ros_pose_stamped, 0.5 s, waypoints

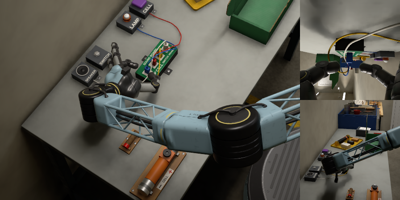R 746 110 65, -15 -86 -49, 98 -18 1, 43, tips 0 -35 158, 30 124 158, 0 32 160, -30 123 158. Camera 338 886 1456, 22 -43 -88, -91 -41 -3
pose: {position: {x: 0.7458, y: 0.1099, z: 0.0655}, orientation: {x: 0.666, y: 0.549, z: -0.385, w: 0.327}}
gripper: {position: 0.0431}
thumb: {thumb_x: 0.0000, thumb_y: -0.0348, thumb_z: 0.1580}
index: {index_x: 0.0303, index_y: 0.1236, index_z: 0.1581}
middle: {middle_x: 0.0000, middle_y: 0.0316, middle_z: 0.1600}
ring: {ring_x: -0.0303, ring_y: 0.1235, ring_z: 0.1580}

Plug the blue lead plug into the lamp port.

pose: {position: {x: 0.7094, y: 0.1702, z: 0.1363}, orientation: {x: 0.668, y: 0.547, z: -0.385, w: 0.326}}
gripper: {position: 0.0402}
thumb: {thumb_x: 0.0000, thumb_y: -0.0328, thumb_z: 0.1580}
index: {index_x: 0.0303, index_y: 0.1256, index_z: 0.1560}
middle: {middle_x: 0.0000, middle_y: 0.0312, middle_z: 0.1605}
ring: {ring_x: -0.0303, ring_y: 0.1248, ring_z: 0.1567}
